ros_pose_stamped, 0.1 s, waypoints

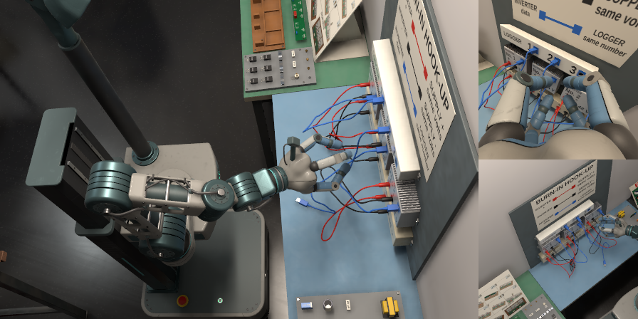R 532 -17 337, 85 44 -28, 28 -84 -47, 34, tips 0 -27 158, 26 0 157, 0 26 157, -26 0 157. Base. Camera 469 -579 1377, -15 48 -87, 99 3 -16
pose: {position: {x: 0.5318, y: -0.0167, z: 0.3371}, orientation: {x: -0.799, y: 0.011, z: -0.530, w: 0.284}}
gripper: {position: 0.0344}
thumb: {thumb_x: 0.0000, thumb_y: -0.0272, thumb_z: 0.1576}
index: {index_x: 0.0263, index_y: 0.0000, index_z: 0.1572}
middle: {middle_x: 0.0000, middle_y: 0.0262, middle_z: 0.1569}
ring: {ring_x: -0.0264, ring_y: 0.0000, ring_z: 0.1572}
base: {forward: 0.0000, left: 0.0000, turn_left: 0.000}

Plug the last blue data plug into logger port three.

pose: {position: {x: 0.4735, y: -0.0224, z: 0.3425}, orientation: {x: -0.863, y: -0.214, z: -0.436, w: 0.136}}
gripper: {position: 0.0360}
thumb: {thumb_x: 0.0000, thumb_y: -0.0276, thumb_z: 0.1578}
index: {index_x: 0.0278, index_y: 0.0000, index_z: 0.1578}
middle: {middle_x: 0.0000, middle_y: 0.0274, middle_z: 0.1577}
ring: {ring_x: -0.0276, ring_y: 0.0000, ring_z: 0.1580}
base: {forward: 0.0001, left: 0.0000, turn_left: 0.000}
